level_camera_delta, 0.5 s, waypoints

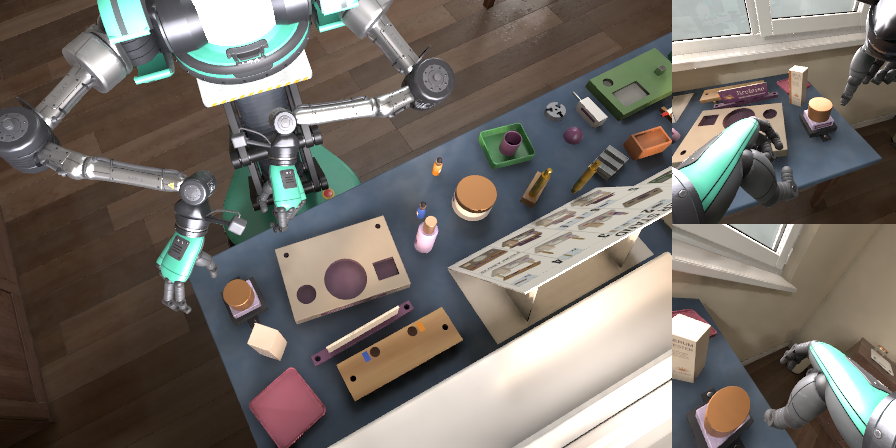R -321 900 268, 3 97 -23, -53 -18 -83, 72, tips 15 3 124, 24 90 125, 6 90 125, -10 40 66, -21 39 59. L -198 940 437, -46 84 -27, -49 0 87, 16, tips 17 -25 106, 17 -68 107, 6 -44 74, -10 -40 66, -22 -39 59. Base. Camera 1026, -5 91 41, 100 5 0

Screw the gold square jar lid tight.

R434482494473501497501t500500500i500500500m500500500r500500500l500500500 L500500500t500500500i500500500m500500500r500500500l500500500 B500500500
